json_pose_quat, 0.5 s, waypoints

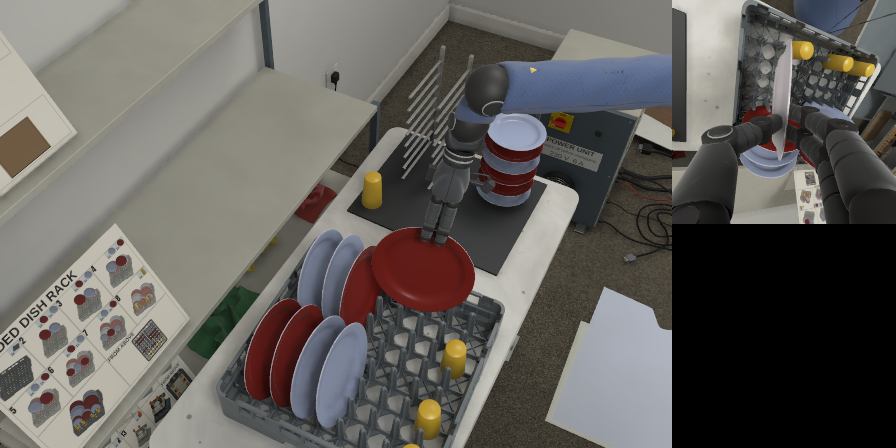R 759 -247 1082, -5 29 -96, -52 81 28, 0, tips 0 -12 174, 15 8 177, -15 6 178. Base. Camera 168 545 2219, 50 -43 -75, -67 -74 -1
{"arm": {"position": [0.759, -0.247, 1.082], "rotation": [0.014, -0.273, 0.950, 0.149], "gripper": 0.000, "thumb": [0.000, -0.012, 0.174], "index": [0.015, 0.008, 0.177], "middle": [-0.015, 0.006, 0.178]}, "base": [0.000, 0.000, 0.000]}

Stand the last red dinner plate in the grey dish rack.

{"arm": {"position": [0.781, -0.210, 1.086], "rotation": [0.002, -0.537, 0.836, 0.112], "thumb": [0.000, 0.004, 0.166], "index": [0.015, -0.012, 0.166], "middle": [-0.015, -0.017, 0.165]}}
